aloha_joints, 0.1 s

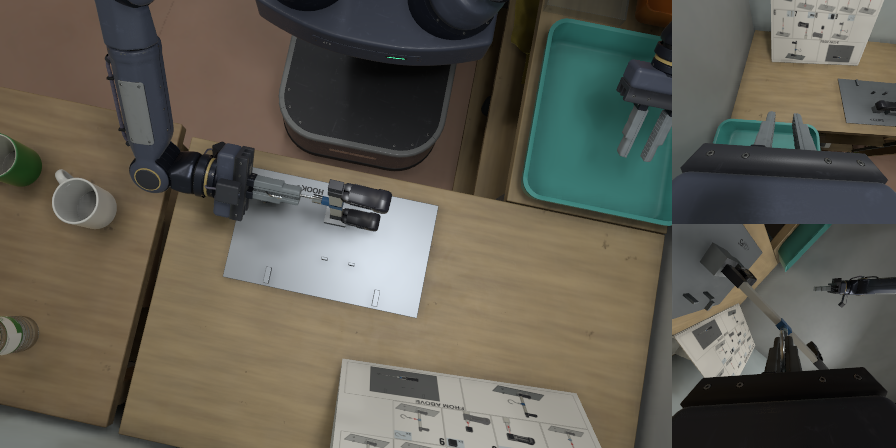R joints 7 46 -5 91 72 85 -102, 511 -59 164, 1 100 0, -80 0 60, 3. L joints 55 -20 2 121 46 42 93, 353 431 237, 77 0 -64, -1 -100 -1, 24. Torso joints 418. Base. Camera 658 45 1104, -12 -3 -99, -21 98 0
[0.954, -0.344, 0.043, 2.109, 0.808, 0.730, 1.622, 0.22, 0.128, 0.811, -0.086, 1.587, 1.250, 1.477, -1.776, 0.03, 0.418, 0.000, 0.000, 0.000]

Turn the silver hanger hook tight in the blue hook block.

[0.954, -0.344, 0.043, 2.109, 0.809, 0.730, 1.620, 0.22, 0.091, 0.810, -0.137, 1.587, 1.269, 1.497, -1.289, 0.00, 0.419, 0.000, 0.000, 0.000]
